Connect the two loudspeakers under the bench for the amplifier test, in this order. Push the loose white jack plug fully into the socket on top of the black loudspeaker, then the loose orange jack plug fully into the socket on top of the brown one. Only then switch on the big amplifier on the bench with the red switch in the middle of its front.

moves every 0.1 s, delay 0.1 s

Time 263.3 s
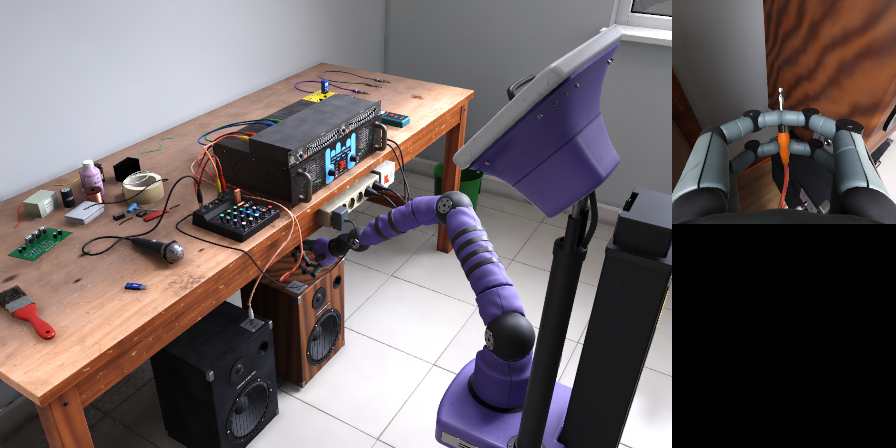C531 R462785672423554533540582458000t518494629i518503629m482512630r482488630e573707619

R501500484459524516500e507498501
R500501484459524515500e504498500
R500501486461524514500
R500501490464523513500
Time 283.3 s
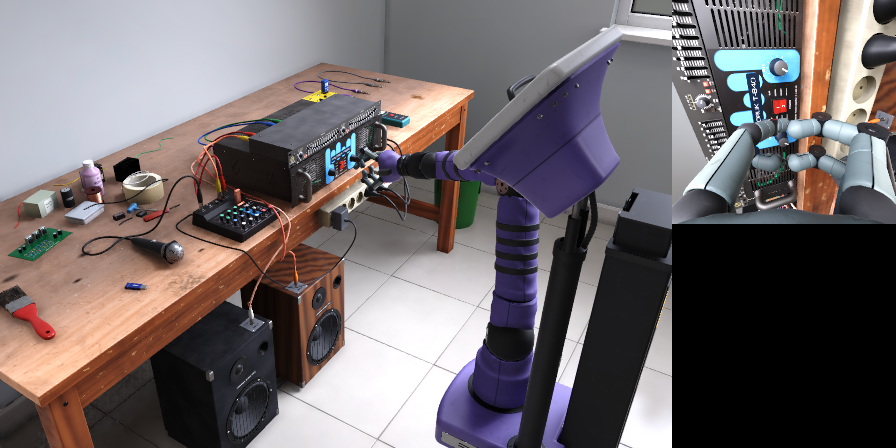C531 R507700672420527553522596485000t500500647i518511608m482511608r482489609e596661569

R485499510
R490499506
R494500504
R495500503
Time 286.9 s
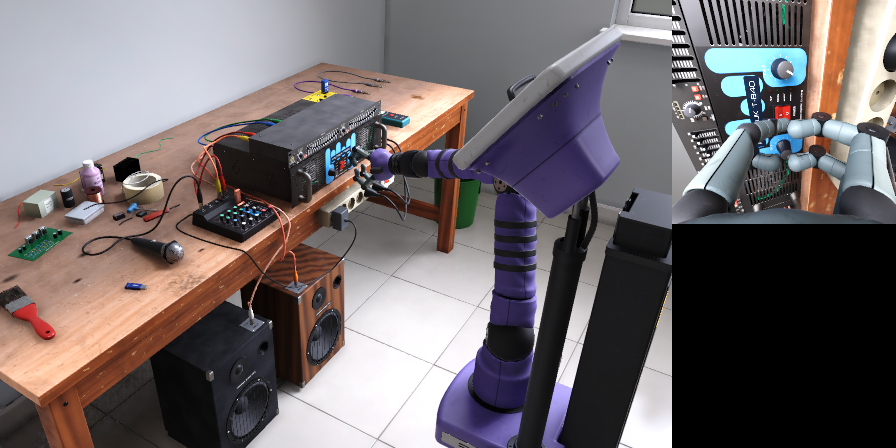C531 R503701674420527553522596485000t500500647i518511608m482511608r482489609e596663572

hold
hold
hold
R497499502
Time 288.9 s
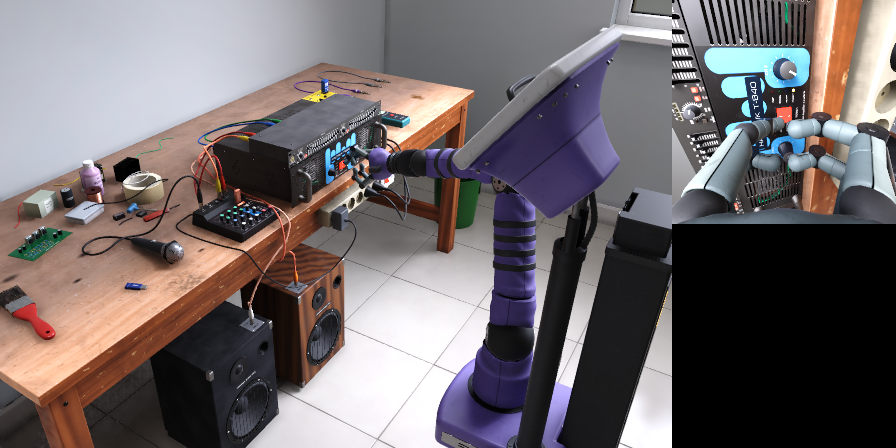C531 R506700672420526554522596485004t500491650i518511608m482511608r482489609e596661569

R540500473t500508497
R542501472t500508497
R540501474
R534500478t500502499
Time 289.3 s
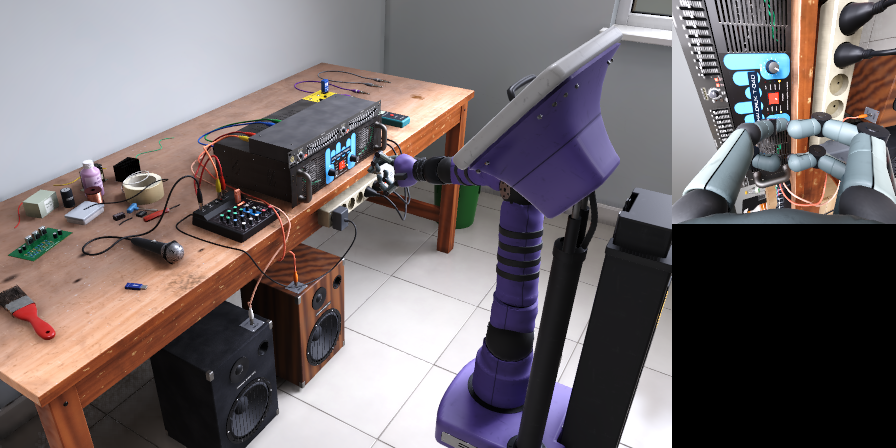C531 R524700661420526554522597486000t500499647i518511608m482511608r482489609e595657551

R520500486
R507500495
hold
hold
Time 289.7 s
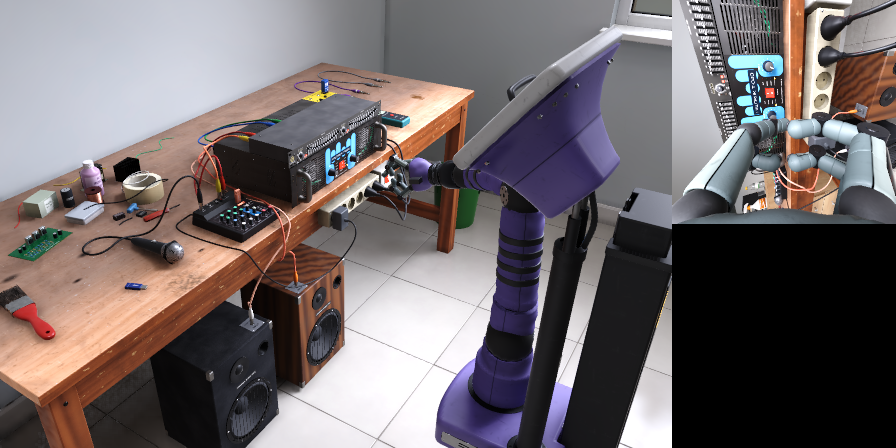C531 R529700657420526554522596485000t500500647i518511608m482511608r482489609e593657546

hold
Rt503489504i500503511m500503511r500497511
R500500500t508467508i500520531m500520531r500480531
Rt513444505i500546538m500546538r500454538
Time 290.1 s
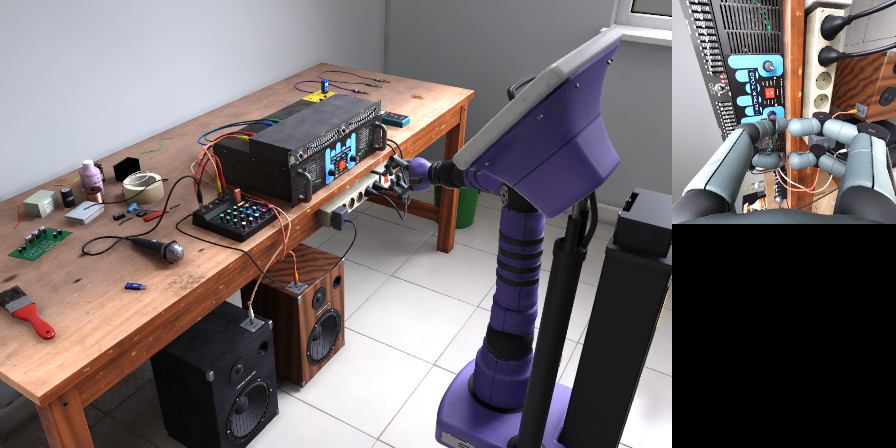C531 R529700657420526554522596485012t503488651i518515622m482515621r482484622e594657546

Rt513441497i500556526m500556526r500445526
Rt509457492i500540509m500540509r500460509
Rt506479493i500523499m500523499r500478499
Ri500509498r500492498
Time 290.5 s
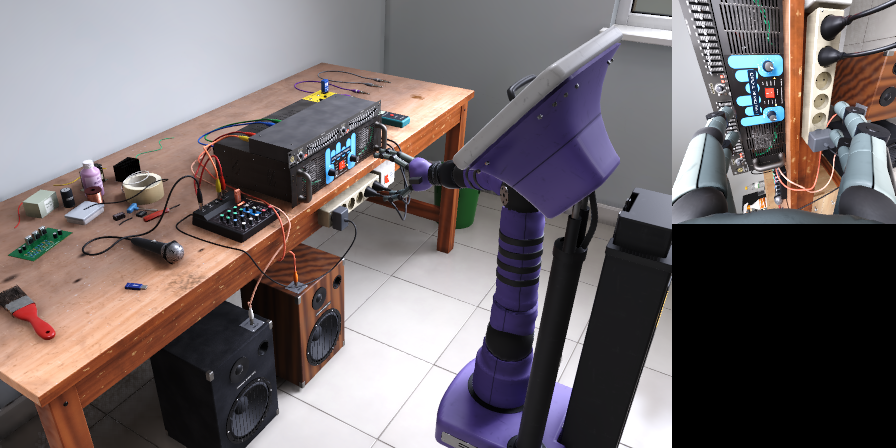C531 R529700657420526553522596485126t516428648i518570648m482570648r482430648e594657546

hold
hold
hold
hold
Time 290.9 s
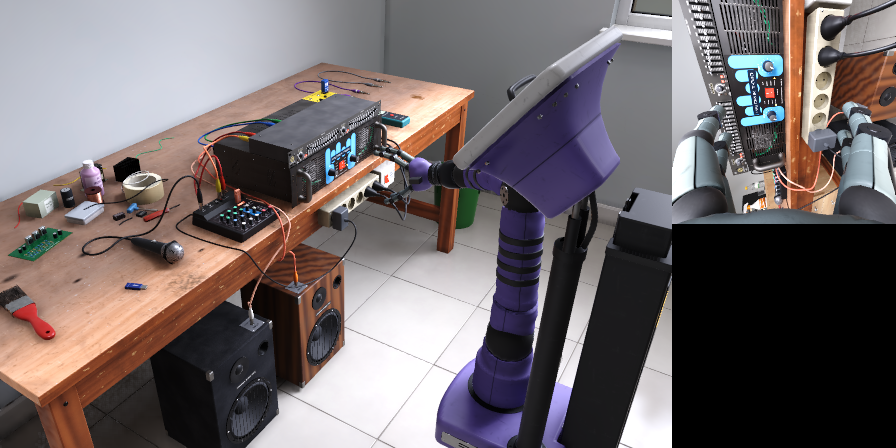C531 R529700657420526553522596485126t518426647i518574647m482575647r482426647e594657546

hold
hold
hold
hold
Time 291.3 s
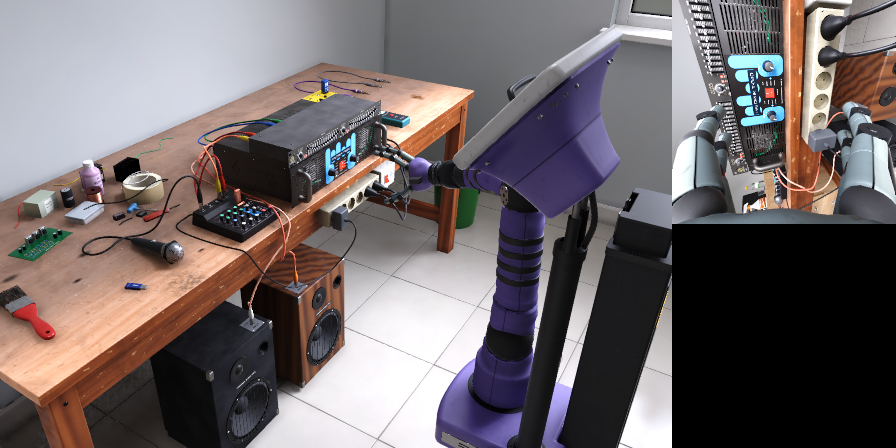C531 R529700657420526553522596485126t518426647i518574647m482575647r482426647e594657546

hold
hold
hold
hold
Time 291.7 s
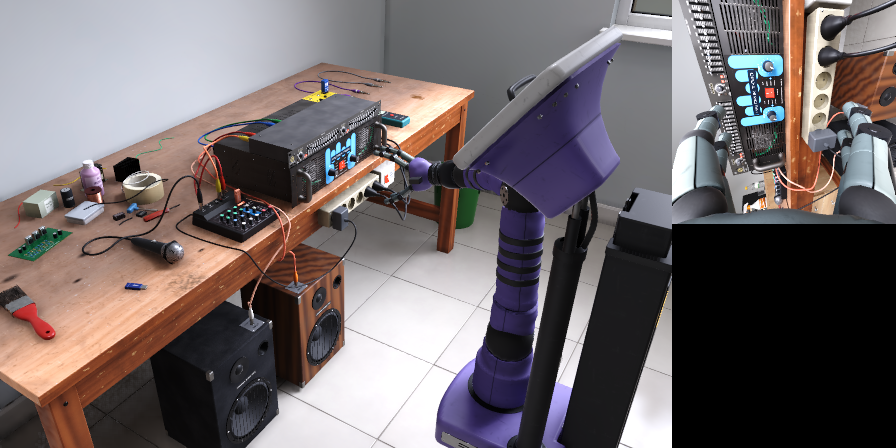C531 R529700657420526553522596485126t518426647i518574647m482575647r482426647e594657546

hold
hold
hold
hold
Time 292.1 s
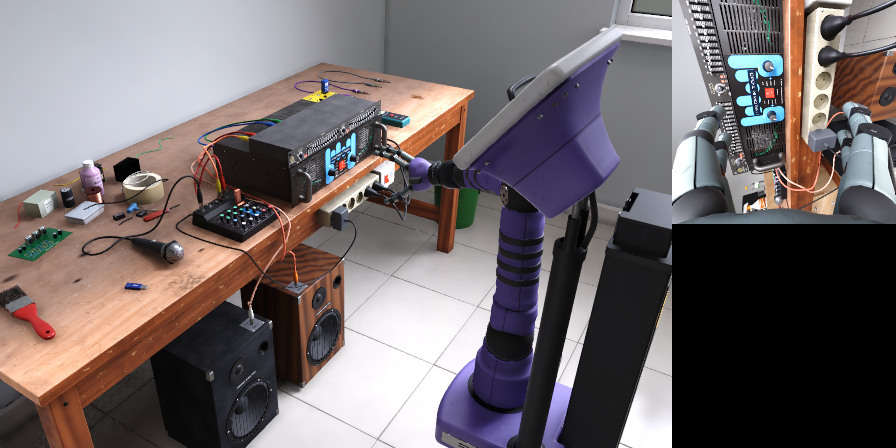C531 R529700657420526553522596485126t518426647i518574647m482575647r482426647e594657546

done
